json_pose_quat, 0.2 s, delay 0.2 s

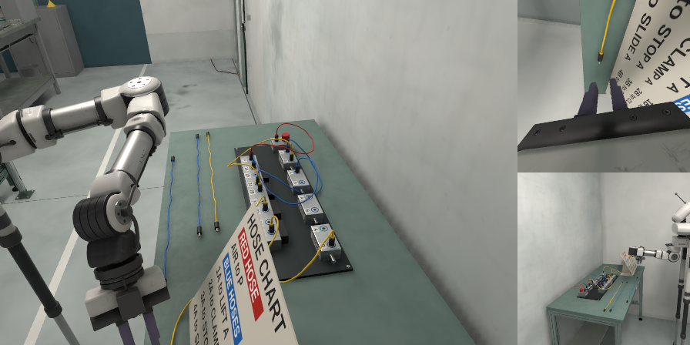R 568 -413 125, 13 -49 -86, 96 29 -2, 22. Base. Camera 683 -739 648, 18 82 -55, 97 -23 -2
{"arm": {"position": [0.568, -0.413, 0.125], "rotation": [0.204, 0.573, 0.776, -0.166], "gripper": 0.022}, "base": [0.000, 0.000, 0.000]}

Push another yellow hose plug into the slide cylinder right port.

{"arm": {"position": [0.569, -0.438, 0.076], "rotation": [0.217, 0.654, 0.693, -0.213]}}
